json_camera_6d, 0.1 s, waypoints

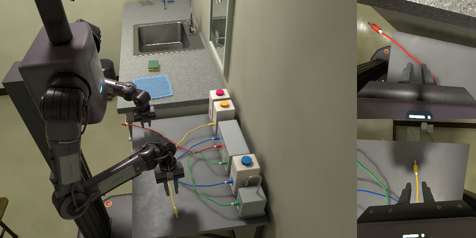R -26 292 1129, 11 88 46, -97 20 -16, 26. L -172 30 1490, 1 60 80, 97 -19 14, 24. Base. Camera 1057, -5 -74 -67
{"right": {"position": [-0.026, 0.292, 1.129], "rotation": [0.231, 0.426, -0.875, -0.967, 0.202, -0.157], "gripper": 0.026}, "left": {"position": [-0.172, 0.030, 1.490], "rotation": [-0.236, -0.776, 0.585, 0.972, -0.193, 0.136], "gripper": 0.024}, "base": [0.000, 0.000, 0.000]}

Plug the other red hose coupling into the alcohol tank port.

{"right": {"position": [-0.026, 0.292, 1.129], "rotation": [0.232, 0.426, -0.874, -0.967, 0.202, -0.157], "gripper": 0.026}, "left": {"position": [-0.208, 0.013, 1.495], "rotation": [-0.664, -0.554, 0.503, 0.748, -0.469, 0.470], "gripper": 0.024}, "base": [0.001, 0.000, 0.000]}
